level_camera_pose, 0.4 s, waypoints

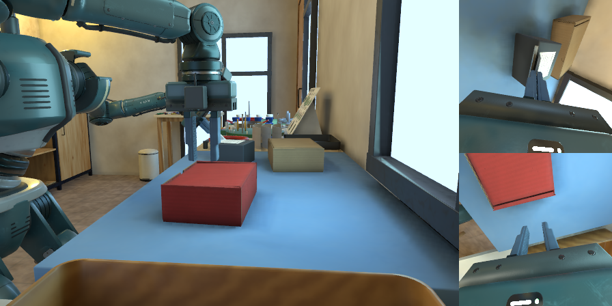R -45 104 595, 1 100 0, 98 -1 -20, 28. L -55 149 1259, 71 65 -28, 60 -76 -25, 0. Base. Camera 250, 0 17 99, 100 1 0
R489526399501600500598499480028 L486537565571565472560424475000 B500500500

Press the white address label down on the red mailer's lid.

L486537565571565472560424476000
